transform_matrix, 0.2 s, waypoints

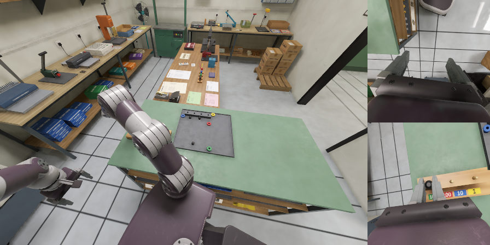R 532 -434 187, 14 -55 -82, -97 -24 -1, 20. L 435 13 212, 0 0 -100, -11 99 0, 94. Base. Head -65 50. Camera -24 -71 802, 27 -58 -77, -90 -43 0
right matrix: 0.198 -0.970 0.145 0.532 -0.795 -0.245 -0.555 -0.434 0.573 -0.006 -0.819 0.187; gripper: 0.020
left matrix: -0.994 -0.114 -0.001 0.435 -0.114 0.994 -0.003 0.013 0.002 -0.003 -1.000 0.212; gripper: 0.094
base: 0.000 0.000 0.000
head: -1.131 0.873

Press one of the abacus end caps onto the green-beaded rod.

right matrix: 0.199 -0.970 0.143 0.531 -0.799 -0.245 -0.550 -0.435 0.568 -0.005 -0.823 0.179; gripper: 0.000
left matrix: -0.994 -0.105 -0.005 0.435 -0.105 0.994 0.005 0.013 0.004 0.005 -1.000 0.212
base: 0.000 0.000 0.001
head: -1.120 0.874
